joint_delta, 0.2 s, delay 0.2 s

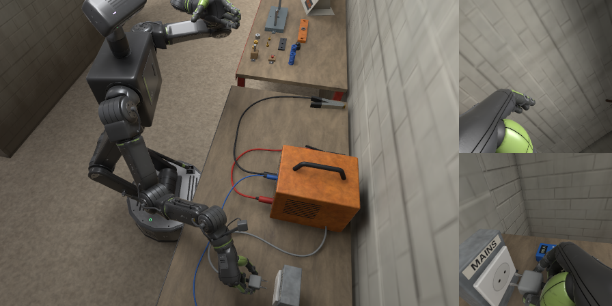R joints 19 34 30 89 -5 -72 83, 480 -676 952, 67 -15 -72, -21 -98 0, 17, tips 15 26 124, 15 70 125, 6 45 62, -10 42 56, -22 42 51. L joints 91 13 -39 123 39 -75 141, 364 -99 1440, 8 -99 8, -99 -9 -6, 96, tips 15 12 123, 21 -106 124, 4 -106 125, -13 -107 122, -28 -104 102. Torso joints 426. Camera 420 -877 1848, -2 60 -80, 100 2 -1

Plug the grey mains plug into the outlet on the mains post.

R540505466453471510507485t505539483i507460481m500500500r500500500l500500500
